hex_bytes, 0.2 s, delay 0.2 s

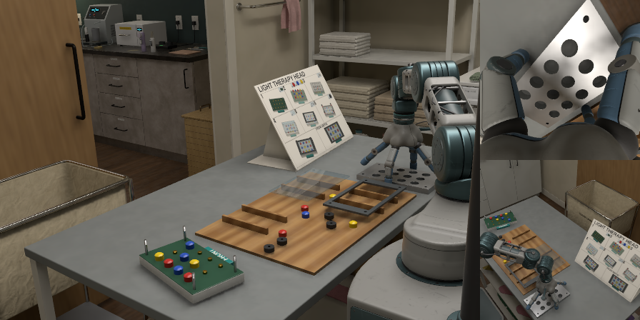R 449 614 1624, 0 100 0, -65 0 -76, 145, tips 0 -82 158, 123 0 139, 0 82 157, -124 0 138. Base. Camera 634, -2 32 95, 100 5 0

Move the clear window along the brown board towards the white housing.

7649656628067F9AC6174800800800800800800800800800800800800800800800
